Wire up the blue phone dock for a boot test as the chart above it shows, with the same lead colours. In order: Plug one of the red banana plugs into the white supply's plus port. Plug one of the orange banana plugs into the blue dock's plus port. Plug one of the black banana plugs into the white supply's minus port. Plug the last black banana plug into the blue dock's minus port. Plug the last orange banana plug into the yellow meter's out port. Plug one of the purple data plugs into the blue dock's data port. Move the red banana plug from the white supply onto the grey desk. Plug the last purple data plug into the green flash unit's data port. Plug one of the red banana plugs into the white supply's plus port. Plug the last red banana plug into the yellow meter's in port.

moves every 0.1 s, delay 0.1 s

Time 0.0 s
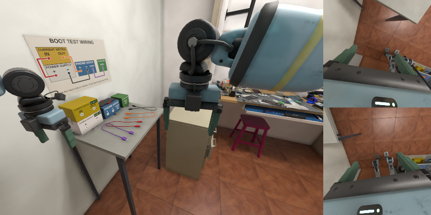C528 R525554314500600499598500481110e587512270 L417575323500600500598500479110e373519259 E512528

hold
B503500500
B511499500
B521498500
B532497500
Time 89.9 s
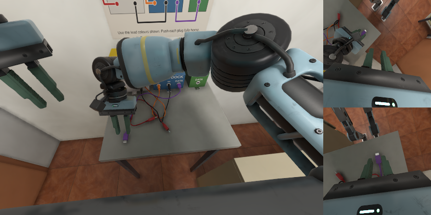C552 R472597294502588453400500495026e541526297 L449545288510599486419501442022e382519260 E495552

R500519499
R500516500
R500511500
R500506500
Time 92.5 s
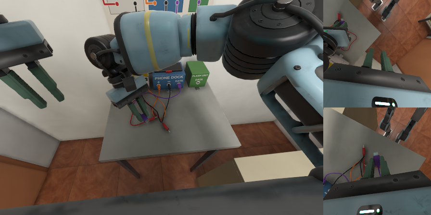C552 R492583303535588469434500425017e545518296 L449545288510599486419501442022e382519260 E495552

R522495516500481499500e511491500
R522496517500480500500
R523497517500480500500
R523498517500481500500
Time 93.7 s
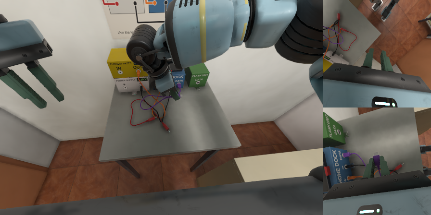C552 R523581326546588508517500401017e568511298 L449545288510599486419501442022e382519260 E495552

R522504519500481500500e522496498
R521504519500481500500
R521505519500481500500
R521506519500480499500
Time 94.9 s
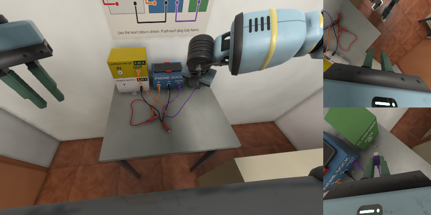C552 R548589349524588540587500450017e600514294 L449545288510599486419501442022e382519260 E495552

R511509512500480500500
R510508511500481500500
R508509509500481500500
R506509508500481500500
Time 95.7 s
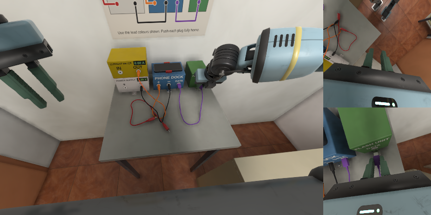C552 R555597357498588547600500505017e614521289 L449545288510599486419501442022e382519260 E495552

R500504502500498500500
hold
hold
hold
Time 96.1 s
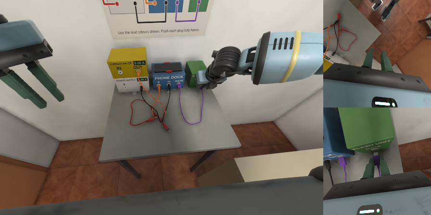C552 R555598358495588547599500510017e615522288 L449545288510599486419501442022e382519260 E495552

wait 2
R499500503500499500500
R499500506
R499500507
R499500506
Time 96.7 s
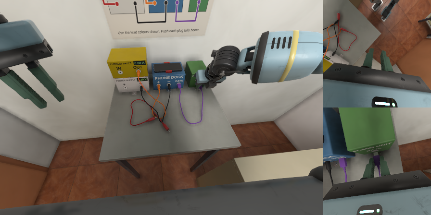C552 R555598360495588547599500511017e615523289 L449545288510599486419501442022e382519260 E495552

R499500506
R500499507
R499500509
R499500511502500500500e496499502 L500500501
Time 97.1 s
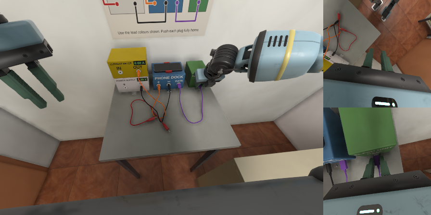C552 R555599362495589546599500511017e613523290 L449545288510599487419501442022e382519260 E495552

R499501513503500500500e494498503
R499501515504500501500
R499501514
hold
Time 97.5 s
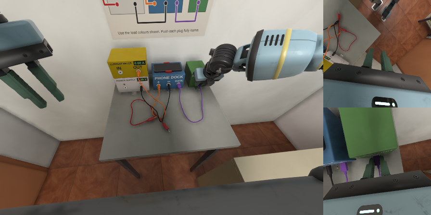C552 R554599364495588547599500511017e611523291 L449545288510599487419501442022e382519261 E495552

hold
R500500508502500500500
R500500504501500500500
R500500503
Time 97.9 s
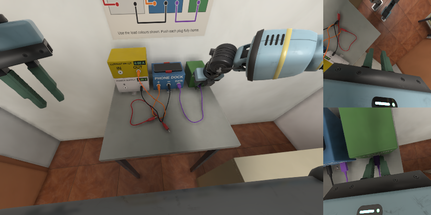C552 R554599363495589546599500511017e612523291 L449545288510599487419501442022e382519260 E495552

R500500501
hold
R500499501500500500510
R500499501500500500509
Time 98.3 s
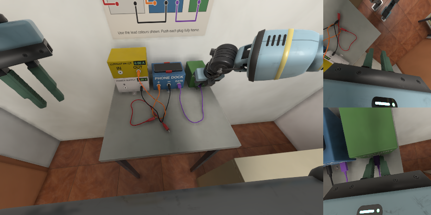C552 R555599363495588546599500511017e612522290 L449545288510599486419501442022e382519260 E495552

hold
hold
hold
hold
R500485496 L509508505498493499500
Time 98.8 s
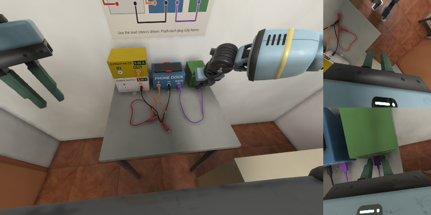C552 R555598363495588547599500511026e612522290 L449545288510599486419501442022e382519260 E495552

R501468491 L518516510497486497500
R501455488499500500500 L524520512497483497500
R500451486497499500500 L525521512496482496500
R500448486496499500500e504476488 L526521513497482496500
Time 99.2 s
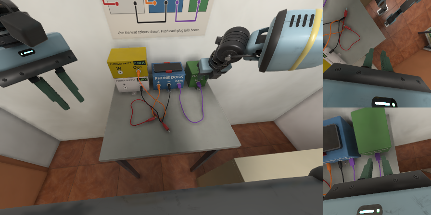C552 R555584359495589546599500511026e615517287 L457552292517597485432500427022e384521263 E495552

R500448485495499499500e503481490 L526521514497482496500
R500448484495499499500e503487492 L527520515498482495500
R500450482494499499500e504492493 L528521515498482495500
R500453477494499499500e503493494 L528520515498483495500
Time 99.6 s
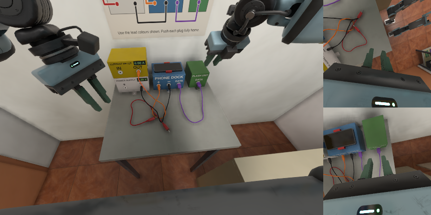C552 R555561353495592539599500513026e617509282 L469561299527595486455500411022e388525268 E495552

R500459471493498499500e504497495 L527520514498482495500
R501481463491498499500e507501495 L526520514499482495500e508506508
R501505456490498498500 L525521514500482495500
R500525456490498498500 L524520513500482495500
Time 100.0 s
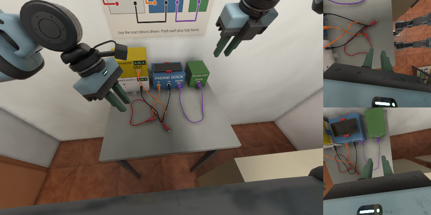C552 R555548338495596529599500516026e620508280 L480570305537593492480500402022e392528273 E495552

R500533459491498499500 L522521512500482494500
R500524464493499499500 L520521512500483494500
R500508471496499499500 L518520511501483495500
R500500483 L516520509501482495500e503507503
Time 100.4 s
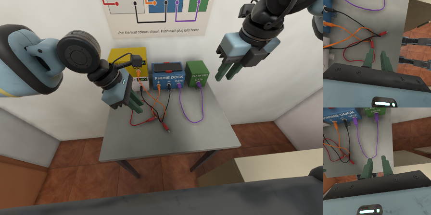C552 R555558322497598518598500518026e625512277 L490579310545589503506500400022e395533276 E495552

R500499494 L514521507501482494500e502508502
L511522507502482494500e501509501
L508521505502483495500
L505517503501487496500
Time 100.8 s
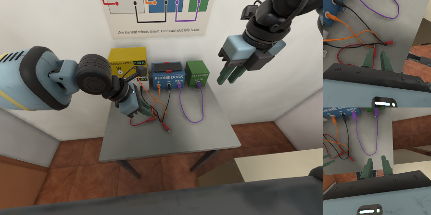C552 R555558319497598517598500519026e626512276 L495588314549585517533500406022e396537277 E495552

L502514502501492498500
L501508501501496499500
L500504500
hold
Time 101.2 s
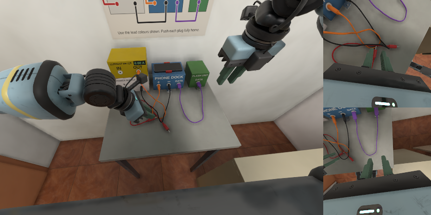C552 R555558319497599517598500519026e626512276 L497593314550584524543500410022e397540277 E495552

hold
L500500500
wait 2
L499508500
L498515501
L498519501500499500500
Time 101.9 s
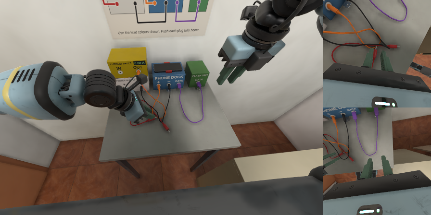C552 R555558319497598517598500519026e626512276 L496594314549584524543500410022e396541277 E495552

L498519501
L499516500
L499512500e502501501
L500506500e501498501
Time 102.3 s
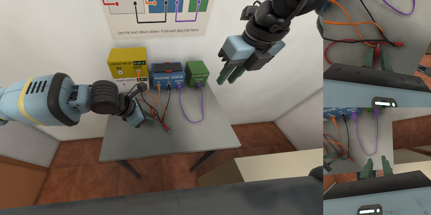C552 R555558319497598517598500519026e626512276 L496601315549584524544500410022e396546277 E495552

Le500500500
hold
L500500500500500500478
hold
